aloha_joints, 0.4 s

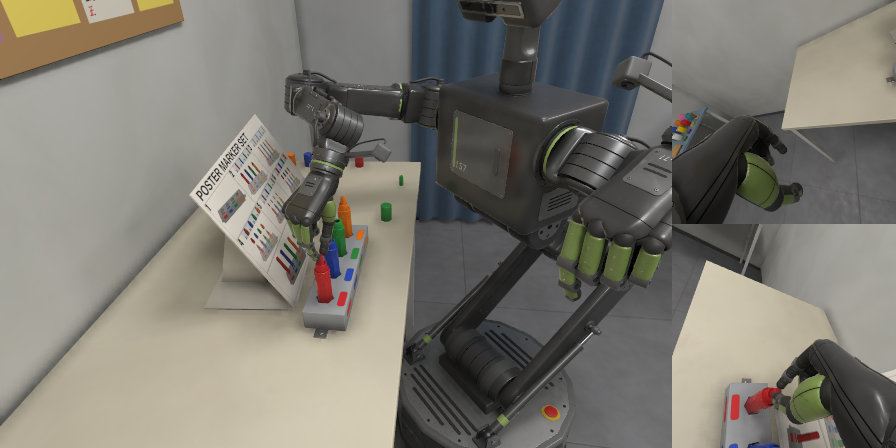R joints 102 22 -88 105 68 -72 66, 481 36 149, 1 7 -100, 92 39 4, 0, tips 15 37 124, 16 56 125, 6 45 62, -10 43 56, -22 42 51. L joints 131 88 -80 109 98 -102 18, 340 431 301, 0 0 -100, -100 9 0, 27, tips 15 -17 125, 15 -75 125, 6 -44 74, -10 -41 66, -21 -39 59. Torso joints 279. Base. Camera 700 627 599, -34 -78 -53, -89 44 -8
[2.283, 1.540, -1.395, 1.895, 1.704, -1.785, 0.308, 0.28, 0.015, -0.017, 0.125, 0.015, -0.075, 0.125, 0.006, -0.044, 0.074, -0.010, -0.041, 0.066, -0.021, -0.039, 0.059, 1.779, 0.392, -1.542, 1.840, 1.195, -1.253, 1.159, 0.00, 0.015, 0.037, 0.124, 0.016, 0.056, 0.125, 0.006, 0.045, 0.062, -0.010, 0.043, 0.056, -0.022, 0.042, 0.051, 0.279, 0.000, 0.000, 0.000]

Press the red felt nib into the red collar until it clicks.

[2.283, 1.540, -1.395, 1.895, 1.704, -1.785, 0.308, 0.28, 0.015, -0.017, 0.125, 0.015, -0.076, 0.125, 0.006, -0.044, 0.074, -0.010, -0.041, 0.065, -0.021, -0.039, 0.059, 1.779, 0.390, -1.543, 1.838, 1.195, -1.256, 1.162, 0.11, 0.014, 0.028, 0.124, 0.015, 0.066, 0.125, 0.006, 0.044, 0.067, -0.010, 0.041, 0.059, -0.021, 0.039, 0.054, 0.279, 0.000, 0.000, 0.000]
